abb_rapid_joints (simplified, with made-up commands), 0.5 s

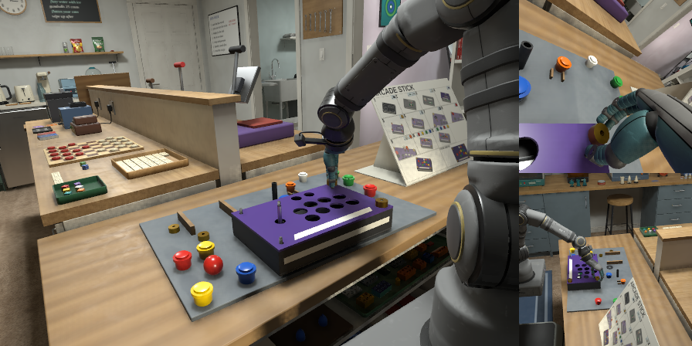R joints 48 14 37 114 -54 31 70, 500 -143 79, -1 -1 -100, 73 -69 0, 30, tips 12 18 104, 20 61 106, 6 61 106. Torso joints 448. Base. Camera -64 377 358, 83 -47 -31, -51 -86 -6
MoveAbsJ [48.3,13.8,37.2,114.4,-53.9,31.5,70.5], v10, fine, tool0;
g_MoveTo 29.7;
Set_thumb [12.4,18.5,104.2];
Set_index [19.7,60.7,105.6];
Set_middle [5.6,60.7,105.6];
Set_torso [447.7];
Set_base [0.0,0.0,0.0];

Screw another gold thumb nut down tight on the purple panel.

MoveAbsJ [87.9,33.0,72.7,111.7,-32.5,25.2,-4.5], v400, fine, tool0;
g_MoveTo 29.4;
Set_thumb [12.0,18.5,104.2];
Set_index [19.7,60.8,105.6];
Set_middle [5.6,60.8,105.6];
Set_base [-0.1,0.2,0.0];
